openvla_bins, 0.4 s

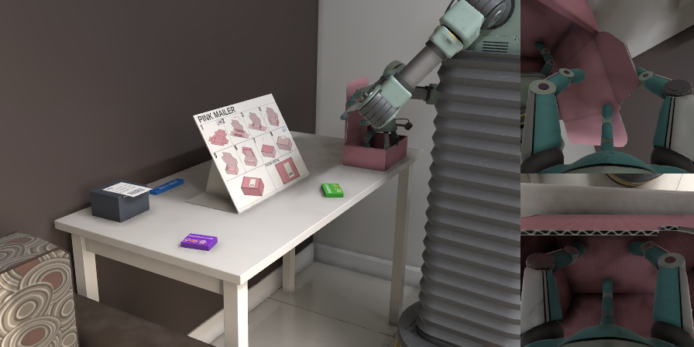R 451 -72 2221, 0 96 29, -87 15 -47, 74, tips 0 -45 147, 39 21 147, -39 23 146. L 320 -206 2074, -47 43 77, -74 28 -61, 75, tips 0 49 146, 39 -22 146, -37 -22 146. Base. Camera 1373, 0 -95 -30

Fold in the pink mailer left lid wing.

128 128 128 128 128 128 135 128 128 128 128 129 127 128 129 129 145 122 144 137 83 89 129 128 128 128 130 128 128 126 126 128 128 128 128
